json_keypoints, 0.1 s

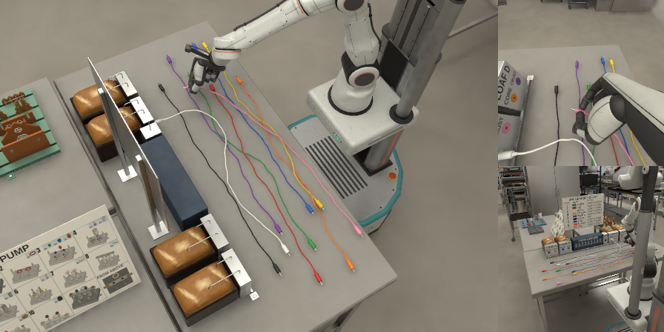R 585 -281 59, 52 11 -85, -39 -85 -35, 0, tips 26 54 154, 26 80 156, 9 64 89, -14 61 79, -31 60 72. Base. Camera 1070 840 1583, -29 -42 -86, -86 51 4
{"arm": {"points": [523.1, -293.8, 160.7, 589.3, -272.0, 62.5, 581.4, -289.0, 55.4], "thumb": [25.7, 54.2, 154.2], "index": [26.2, 80.4, 155.9], "middle": [9.1, 64.4, 88.9], "ring": [-14.2, 61.1, 79.1], "little": [-31.1, 59.9, 71.9]}, "base": [0.0, 0.0, 0.000]}

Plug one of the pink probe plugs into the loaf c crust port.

{"arm": {"points": [548.2, -298.8, 156.3, 615.6, -264.6, 62.6, 610.7, -282.3, 54.7], "thumb": [26.7, 69.1, 146.2], "index": [28.8, 66.4, 148.0], "middle": [9.2, 63.7, 88.5], "ring": [-14.4, 60.9, 79.2], "little": [-30.5, 59.8, 71.8]}}
